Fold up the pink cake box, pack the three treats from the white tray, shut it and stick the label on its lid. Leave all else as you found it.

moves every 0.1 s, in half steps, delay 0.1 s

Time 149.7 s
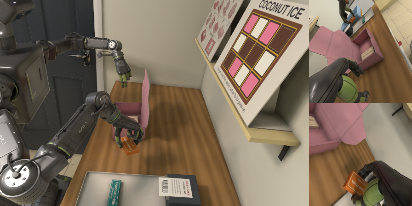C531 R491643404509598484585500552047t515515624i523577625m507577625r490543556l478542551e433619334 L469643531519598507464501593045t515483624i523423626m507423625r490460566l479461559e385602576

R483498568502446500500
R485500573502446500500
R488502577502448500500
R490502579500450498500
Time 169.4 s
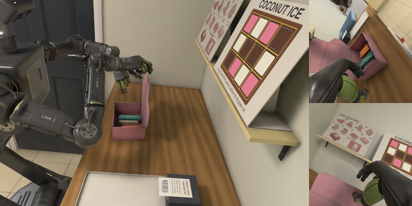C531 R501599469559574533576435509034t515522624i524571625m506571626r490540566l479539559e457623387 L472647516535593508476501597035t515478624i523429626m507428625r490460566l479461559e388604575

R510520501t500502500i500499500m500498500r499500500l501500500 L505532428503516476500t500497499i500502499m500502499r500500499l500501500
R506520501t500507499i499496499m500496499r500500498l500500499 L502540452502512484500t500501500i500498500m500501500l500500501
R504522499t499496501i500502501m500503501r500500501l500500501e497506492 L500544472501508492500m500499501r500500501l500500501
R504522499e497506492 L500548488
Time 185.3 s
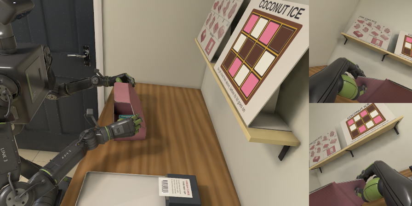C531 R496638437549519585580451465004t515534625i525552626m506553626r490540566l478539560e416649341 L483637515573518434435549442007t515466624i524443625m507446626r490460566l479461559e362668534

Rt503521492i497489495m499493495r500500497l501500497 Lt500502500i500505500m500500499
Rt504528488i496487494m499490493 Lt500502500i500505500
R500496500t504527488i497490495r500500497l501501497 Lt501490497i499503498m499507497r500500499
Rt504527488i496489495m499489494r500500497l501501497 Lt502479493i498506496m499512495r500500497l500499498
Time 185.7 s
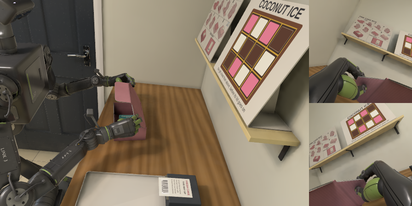C531 R496638438549519585580451465000t515537624i523549625m507552624r490540563l479539557e416649341 L483637515573518434435549442004t515467624i524449625m507446625r490460566l479461559e362668534

Rr500500497 Lt503472488i497509494m498515492l501500497
Rr500500497l500500498 Lt503474489m498515492r500500497l501500497
Li498510496r500500497l501500498e497494510
Ri499487495r500501497l500500498 Lr500500497l500500498e495484528
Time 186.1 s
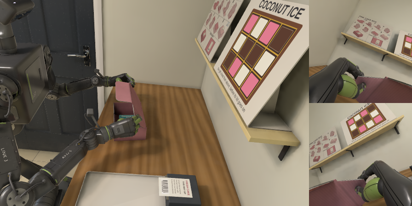C531 R496638438549519585580451465000t514537623i521549625m508551624r490540559l479540554e416649341 L483637514573519434435549442000t515462623i523449624m506448626r490460562l479461556e362668534

Lt503476489m499516491r500500497l500500498e493478537
Lr500500497l500500498e495480536
Ri495489495r499501499l500501499 Le496482528
Li497509496r499499498l500499498e497486524
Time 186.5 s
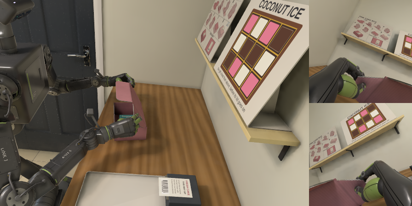C531 R496638438549519585580451465000t515536624i525548625m508550624r490541557l479540552e416649341 L483638515573519434435549442000t515462623i524450624m505449626r491460559l479461553e361664540

Le497486520
Rr500502499l500501499 Le498488518
Lr500499499l500499499e498488516
L498498502500498500500e500490516
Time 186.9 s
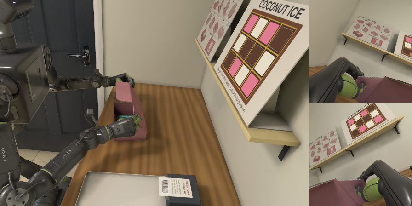C531 R496638438549519585580451465000t515537624i522549625m508550624r490542556l478541551e416649341 L483637514573519434435549442000t514462623i523450624m505449626r490459557l479460552e361661545

Le500490516
Lr500499499l500499499
R498496500503506506500 L500498502495494505500e500498502
R500494500508514517500 L500496500490486515500
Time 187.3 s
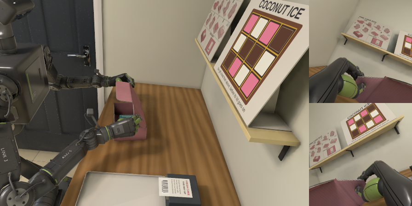C531 R497638438549519585580452464000t515537624i522549625m508550624r490543556l478542551e416649341 L483638514573519435435549441000t515462623i523450624m505449626r490458556l478459551e361659548

R500494502509520523500 L500494498485480520500
R498496504507522523500 L499494496485478520500m500516490r500499500
R495496507505522523500 L497496492485478520500
R493498511505522523500t505527488m497488493e523516541 L496496487485478520500
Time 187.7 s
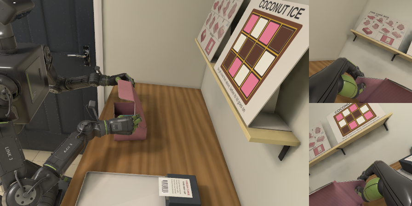C531 R497637438557523578581467451000t514537624i522549625m509551624r490543556l478542551e419650345 L483637514579523444439534428000t514462623i523450624m505448626r490457556l478458550e362662544

R486498516505522521500e520522551 L492498481488478519500
R481500522506524517500i499490495m499489494e514532562 L489498474488476515500t504477490i498508496m499518489
R477504525507524511500m504492496e507538571 L486502468489476509500
R474504527507524507500e501538573 L484504464491478505500
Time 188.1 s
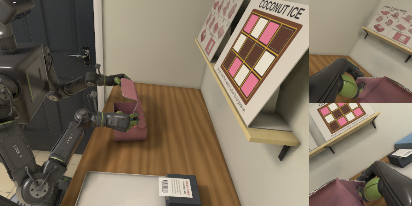C531 R495638441567529568574480436000t513538623i523549625m503551624r490543556l478542551e423655354 L482637511585529456450520416000t514461623i522450624m506448625r490457556l478458550e367669532

R479502524505516505500t505525489m501491496 L487502472494484501500
Ri496488495m500490495
Lt502475489m499514492
L501498494500502500500
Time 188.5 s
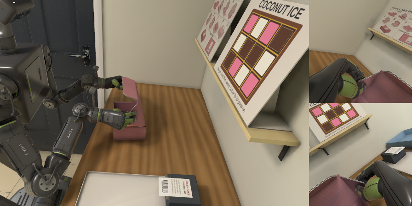C531 R492638443573529562568484428000t515539623i525551626m505551624r490543556l478542551e423660365 L480638508589528464458516411000t515462624i522450624m505451624r490457556l478458550e367674518

hold
hold
R492502517504506499500t502522490i496489495m500492496 L498498482498494500500t501478490i499506497m498512493e504508472
R486504529506514499500t502518493i496491497m500494498 L496500469496486499500t500482493i500504499m498510495e506512450
R484504532506516499500t501515494i497492497m500496498 L497502463494486497500t499484494i500502499m498509495e507510446
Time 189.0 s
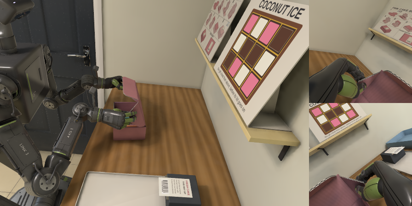C531 R492638444574528561566485427000t515539623i526551626m506551624r490543556l478542551e423661367 L480638507589529466460516410000t516463624i522449624m507450624r490457556l478458550e368674516

R488504533504514499500t500513495i497492497m499497499 L499504464494488497500t499487495i500502499m500508495e506508452
R490504535504510499500t500512495i498493497m500498499 L501504464496490498500t498488496m502508496e505506458
R490506535502508498500t499512496m500500501 L503504464499492496500t497490497i499503500m501508496e504502470
R485512526497502494500t498512496 L496510469503498492500t495491497i499504499e490500503
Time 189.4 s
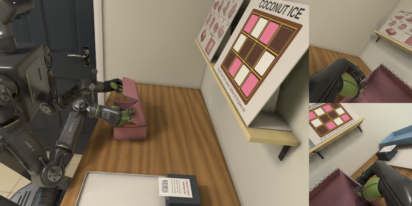C531 R490639448581526552556487418000t517537624i525553626m506550624r490543556l478542551e422665379 L479639503594526477472513405001t517463624i524445625m506448625r490457556l478458550e369676506

R480522516493496489500t497511497i498493498 L489518478509504491500t496492497m500511494e473496535
R476528511490494487500t497510496 L484526484513506490500t496492497e465494550
R479532509488496484500t497510497 L484530484516506488500m500511494e466492548
R481534508488498484500t497508497 L486532484515504490500t496492497m499510495e466494532
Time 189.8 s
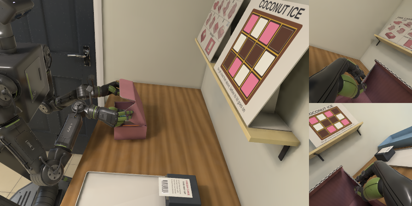C531 R486642450585521548552481417002t517537624i526556627m506552626r490543556l478542551e419666380 L477642500596521482478520405005t516464624i524442626m507446626r490457556l478458550e365676509

R483538506488498486500m500499499 L488534484515504490500m499509495
R487538504485498488500i496488496 L490536485517504492500
R489536505485500488500 L492534487517502494500m499507496
R493524505t497507498m500498498 L497522490t498491497m499506497
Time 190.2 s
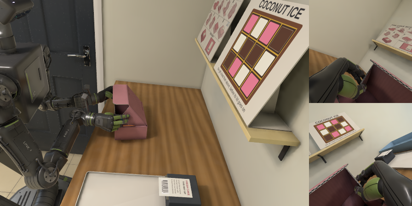C531 R483648449588515545548469418003t516537624i527558628m506551625r490543556l478542551e416667377 L473648500598515486481532407005t515465624i524441626m507449625r490457556l478458550e357674513

L501510490504506499500
Lm500503498
R499506508t499508497m500499500
L503502490502504502500
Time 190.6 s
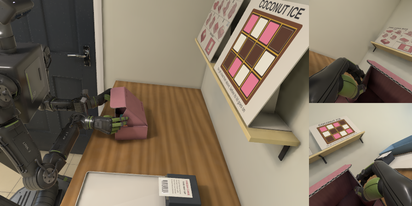C531 R482651449589514544545465418003t515536624i526558628m506550624r490543556l478542551e415668376 L473651500598513486483536408005t515465624i524441627m506450624r490457556l478458550e356674513

hold
R501504506t499505499i497492498m499500500 Lt499495498i499506498m500502499
R501502504t500501500i500499500m500500499 L503500492t500499500i500501500m500501500
R502502502t500498500i500502500m500502500 L503498494t500502500i500498500m500498500
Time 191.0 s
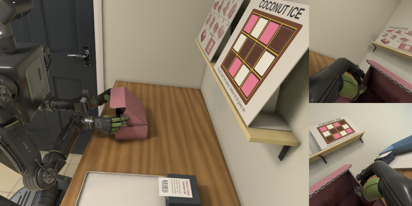C531 R482651449589514544546465418003t516537624i526559628m506551624r490543556l478542551e415668376 L473651499598513487483536408005t515465624i524440627m507449624r490457556l478458550e356674513

R502500500t500496500i500503500m501504500 L502498496t500504500i500496500m500496500
Rt499491500i499509499m500510501r500499501l500499501 L502498498t500508500i500493499m500488500r500501501l500501501
R500498500t499490500i499512498m500513501r500499502 L500498500t500506500i499493498m500487500r500500503l501503503
R500498498t499495500i498511496r500498506l501498505 L500498502t500503500i499496498r500501504l500501504
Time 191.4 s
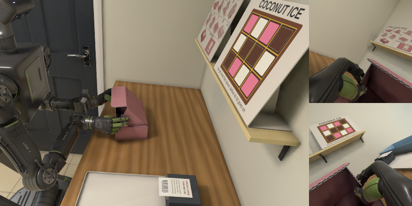C531 R482651449588515545547464419012t516532624i526563629m507556624r490543556l478541551e415667376 L473651499598514485481536409015t515470624i524434627m507444625r490457556l478458551e356674513

Rt500499500i498502497r500499504l501499504 Lm500495501r500502507l500501503
R493496495i499497499 L494498499i500502499l501500505
R479496493i500495500m500501500r500498503l500500502 L478496499i500503500r500501505l501501504
R465496490r500498503e489504489 L462496497i500503501r500500502l501500504
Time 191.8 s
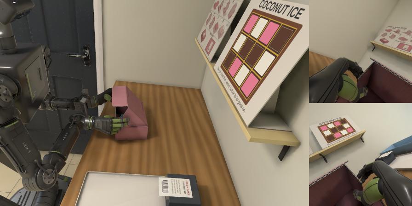C531 R482651449588515545547464419025t515527624i524569625m506565625r490541561l478540555e415667375 L473651500598514485481536409025t515473624i523430625m507434625r490460563l478461555e355674514

R455496486r500499503l500500502e486504484 L454494498i500503501r500500501l500500502
R456494482 L453494502r500500501
R463490471r500501502l501500502 L456492515
R475488459 L464488532
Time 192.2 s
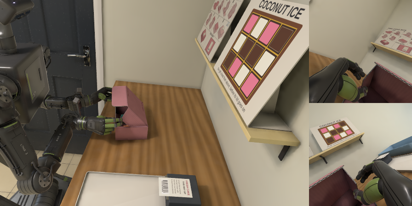C531 R473650446588515545547464419024t515527624i524567625m506566625r490539564l478539558e412668372 L464650500598514485481536409024t515473624i524434626m507434625r490460566l479461559e347672515

R491482442 L473482551e471474551
R501482444l500500501 L483482552
R502488468 L494488531
hold
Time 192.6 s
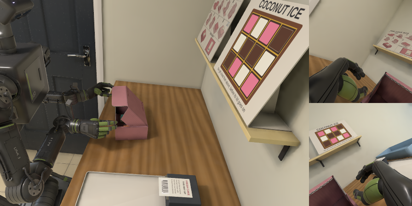C531 R470647435588515545547464419024t515527624i524566625m506566625r490540566l479539559e409666361 L457647509598514484480536409024t515473624i524434626m507434625r490460566l479461559e340667525

hold
R502500500 L500500500
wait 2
R502500500
L502500500
R502500498
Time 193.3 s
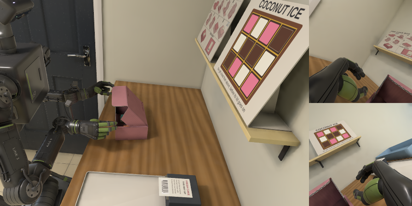C531 R471647434588515545547464419024t515527624i524566625m506566625r490540566l479539560e409666360 L457646510598514485481536409024t515473624i524434626m507434625r490460566l479461559e339666525

hold
L500500498
R502498500t500495500i499504500m500505500 L502500500502500502500t500503500i500496500m500497500
R523484497493492507500t500484500i499516500m500517500 L521498513511516511500t500515500i500484500m500485500
R547466494488482517500t500476500i500524500m500524500e545464465 L543492530521536523500t500527500i500473500m499474500e538448628
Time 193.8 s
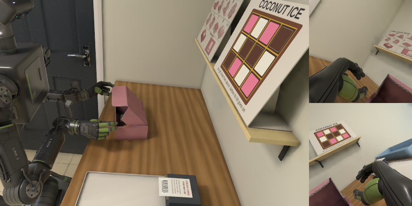C531 R471647434588515545547464419026t515526624i524567625m506567625r490540566l479539560e409665360 L457647510598515485480537409025t515473624i524433626m507433626r490460566l479461559e340666525

R561456494485476522500m500518500e558448457 L558490536528546530500t500526500i500475500m499474500e561408671
R563454496483474524500i500509500 L562492536530548532500i500485499e573374671
R557452497481474526500 L561494530530548532500e578352649
R547452498483474526500 L556496523530546532500
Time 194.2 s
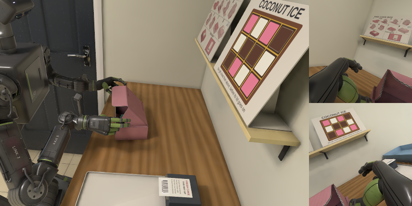C531 R482639433577532555564464432072t515504624i524591625m506590625r490540566l479539560e419656352 L468646516584538462447545428082t515501625i524405626m506404626r490460566l479461559e351649556

R534456500485476524500 L544498518527540530500
R524462503485478522500 L535500512523534525500e551408541
R517466506486480518500 L531502506519530523500e546440522
R513468508488482519500 L528504502518528520500e545454514
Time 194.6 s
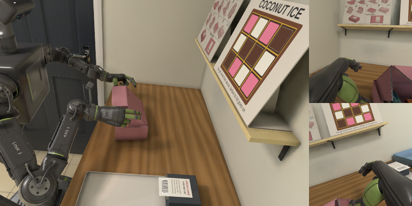C531 R490631434559551562580470449073t515502624i524591625m506591625r490540566l479539560e430643348 L477647520560562449420542457085t515503624i524403625m506403626r490460566l479461559e365623574

R511470507490482519500 L526504499518528518500e545462508
R507470509490482517500 L525504497518526518500e546468504
R507470509488482517500 L525502497518526518500e546474502
R504466513486480518500 L527504495518528518500
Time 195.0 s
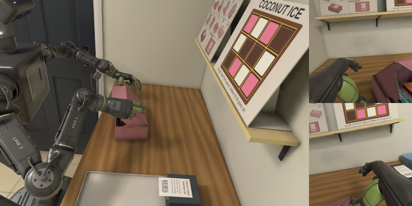C531 R493625436543564564590477462073t515502624i524591625m506591625r490540566l479539560e437634347 L483649521540576448408534479085t515503624i524403625m506403626r490460566l479461559e375614576

R504462519485478522500 L530506490520532521500
R501462526485476524500 L530506486522534521500
R498468534483476524500 L528508483522536521500
R492474543483474524500 L527510481520534521500
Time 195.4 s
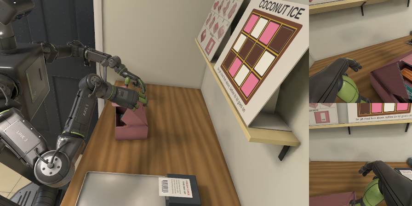C531 R493618441522576561597489479073t515502624i524591625m506591625r490540566l479539560e445624351 L489651520516587453402521504085t515503624i524403625m506403626r490460566l479461559e388613574

R489482553483476524500 L523510479518528518500
R484492561485478522500 L519512478516522514500
R479502570488480519500 L515510478511516509500
R475512573490484515500 L509510475507510507500
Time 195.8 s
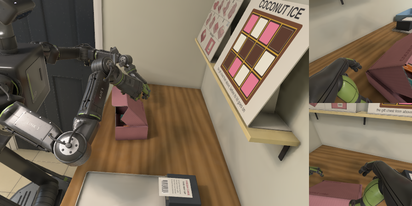C531 R491615452498585553600505497073t515502624i524591625m506591625r490540566l479539560e454616364 L493655516495593463404505527085t515503624i524403625m506403626r490460566l479461559e402615568

R472520579490486513500 L505508474505506505500
R469528585490488513500e515494572 L503508474
R469532589493488511500 L501508474
R469534589493490511500 L500510472
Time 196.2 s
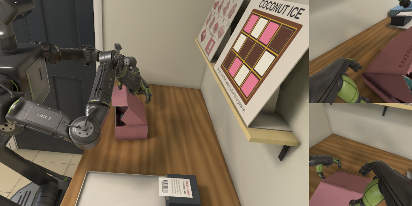C531 R485620469482587545598516507073t515502624i524591625m506591625r490540566l479539560e459613380 L495657512489594467405500532085t515503624i524403625m506403626r490460566l479461559e408616564

R467536589493490511500 L500508472
R470528577495490509500 L499506476
R483514542
hold
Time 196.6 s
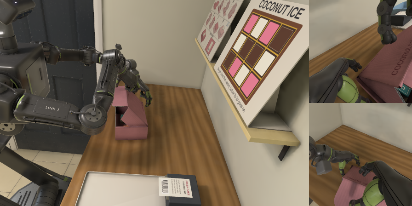C531 R478627488472588538596525514073t515502624i524591625m506591625r490540566l479539560e459613397 L496659507489594467405500532085t515503624i524403625m506403626r490460566l479461559e410617563

L499496496
hold
R498498498500500500500
hold
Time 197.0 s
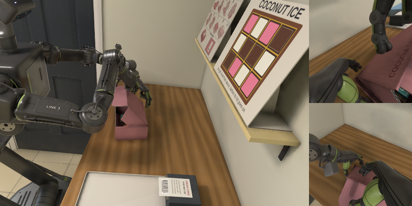C531 R477628489471588538596525515073t515502624i524591625m506591625r490540566l479539560e459614398 L496660506489594467405500532085t515503624i524403625m506403626r490460566l479461559e410617563

hold
L496496498
hold
L498496498
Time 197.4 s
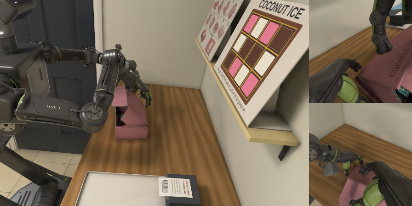C531 R477628489471588538596525515073t515502624i524591625m506591625r490540566l479539560e459614399 L495659506489594467405500532085t515503624i524403625m506403626r490460566l479461559e410617563

hold
hold
R498508498500500502500 L492498497
R499520496 L482500496
R497526496500500500500 L478502495
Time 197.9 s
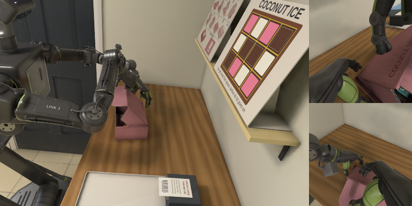C531 R477629489471588538596526515073t515502624i524591625m506591625r490540566l479539560e459614398 L495659506489594467405500532085t515503624i524403625m506403626r490460566l479461559e410617563

R495524495501500494500 L482502496
R488522497504500486500 L490500497
R480524496505500478500
R482516496502500482500 L496498498i500503501
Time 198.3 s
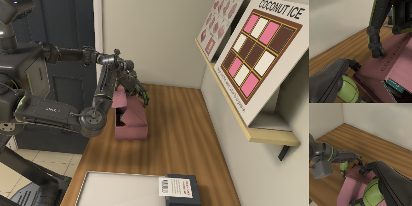C531 R477634489475589539597521515074t515502624i524591625m507591625r490540566l479539560e458618396 L492660506489594467405500532086t515503624i524401625m506403626r490460566l479461559e407617564

R490508497501500492500t500501500
Rt500502500
Rm499500501 Li500503501
R498498498500500500500t500505501i500497500
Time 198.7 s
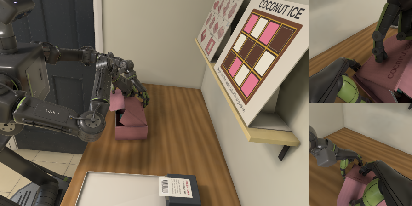C531 R475637489482590540598513515074t515502624i524591625m507591625r490540566l479539560e457620395 L492660506489594467405500532086t515503624i523402625m506403626r490460566l479461559e407617564

R496504498501500490500t500511500i500492500m500499500 Li501504501
R494510497503500474500t500509500i500496500m500495499r500500499l500500499e500504486
R494514497506500467500t500507500r500500498l500500498
R496514498506500465500t500508500i500498500m500494500 Li500504500
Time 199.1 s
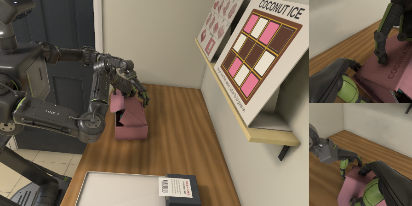C531 R475638489489591541599505515065t515508624i524585625m506590625r490540565l479539559e457621393 L492660506489594467405500532086t515503624i524402626m506403626r490460566l479461559e407617564

R498514498506500465500i500497500m500495500
R501516496507500463500t500508500i500497500r500501500 Li500505500
R502516496507502463500t500508500i500497500m500497500r500501500l501500499
R504514499508502465500t500509500i500497500
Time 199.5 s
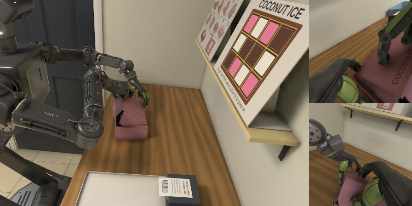C531 R475640489513589544596478516059t516509624i524583625m506584625r490540563l478539558e456624390 L492660506489594467405500532086t515503624i524402625m506403626r490460566l479461559e407617564

R506512499508500469500m500498500
R506510497504500480500t500509499i500498500m500498500e497506490 Li500506501
Re499500496
Li501508502
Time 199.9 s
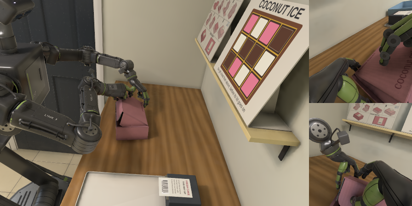C531 R476642489531582548589458514055t515510625i523580625m506581625r490541561l479539557e455628388 L492660506489594467405500531087t515503624i523401624m506403626r490460566l479461559e408617564

hold
R498498498500500500500 L498498498500500500500
Li502509502
Rt500510500i500497500m500497500
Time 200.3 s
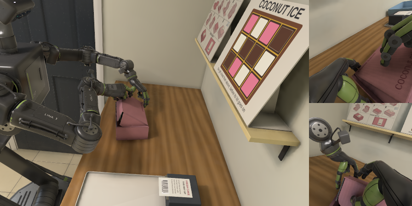C531 R476642489532582547589457515053t516512624i523579625m506580625r490541562l479539557e455627389 L492660506489594467405500531086t515503624i523401625m506403626r490460566l479461559e408617564

hold
hold
Rt499502500i500501500m500500501r500500502l500500502 Li500508501
Rt499502500i500502500r499500503
